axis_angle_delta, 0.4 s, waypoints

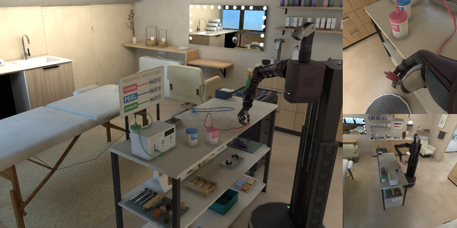R 313 -110 955, -29 63 -72, 93 1 -36, 8, tips 11 27 104, 20 48 106, 5 47 105, -8 36 47, -18 35 42. Base. Camera 806 1717 1713, -1 -94 -35, -100 1 0

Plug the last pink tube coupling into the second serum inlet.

position: -3.6 0.8 -0.2; rotation: 0.34 0.91 -0.24 11.0; gripper: 0.0; thumb: 0.3 1.6 -0.5; index: -0.2 -0.9 -0.3; middle: 0.0 -0.7 -0.3; ring: 0.0 0.0 0.0; little: 0.0 -0.1 0.1
base: 0.0 -0.1 0.0
